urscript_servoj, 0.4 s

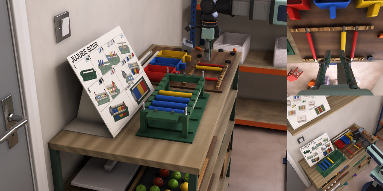R joints 102 89 62 58 0 -89 -13, -72 -566 945, 1 0 -100, -100 -1 -1, 28. Torso joints 690. Base. Camera 1658 -281 1526, -87 -29 -41, -32 95 -1
servoj([1.7857, 1.5577, 0.062, 0.058, 0.0054, -1.5585, -0.2240])
rq_move(182)
set_torso([0.690])
set_base([0.000, 0.000, 0.0000])

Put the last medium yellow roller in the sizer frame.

servoj([1.8417, 1.5058, 0.064, 0.060, -0.0011, -1.5056, -0.2797])
